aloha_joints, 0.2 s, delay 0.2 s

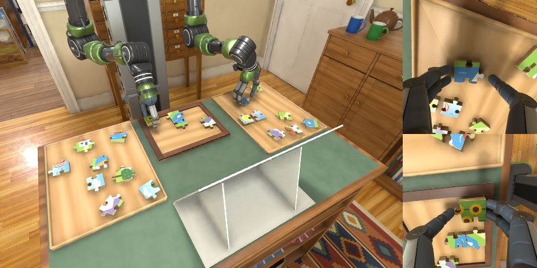R joints -22 -17 122 -15 -70 -157, 386 -119 44, -2 0 -100, -100 1 2, 55, tips 0 -36 145, 12 36 146, -12 36 146. L joints 2 -2 107 -41 -109 -92, 418 297 34, 0 -2 -100, -20 98 -1, 68, tips 0 43 145, 12 -42 147, -12 -42 147. Torso joints 638. Base. Camera 1061 -284 585, -64 36 -68, 48 88 2
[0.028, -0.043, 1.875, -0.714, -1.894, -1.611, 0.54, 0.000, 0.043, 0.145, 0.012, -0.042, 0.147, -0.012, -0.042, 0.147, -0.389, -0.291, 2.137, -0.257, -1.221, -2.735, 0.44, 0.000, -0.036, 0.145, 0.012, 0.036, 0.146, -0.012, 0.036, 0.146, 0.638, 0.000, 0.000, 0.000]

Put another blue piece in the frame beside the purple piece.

[0.015, -0.048, 1.845, -0.724, -1.875, -1.574, 0.49, 0.000, 0.040, 0.145, 0.012, -0.039, 0.147, -0.012, -0.040, 0.147, -0.396, -0.298, 2.115, -0.268, -1.192, -2.722, 0.32, 0.000, -0.031, 0.145, 0.012, 0.031, 0.146, -0.012, 0.031, 0.146, 0.638, 0.000, 0.000, 0.000]
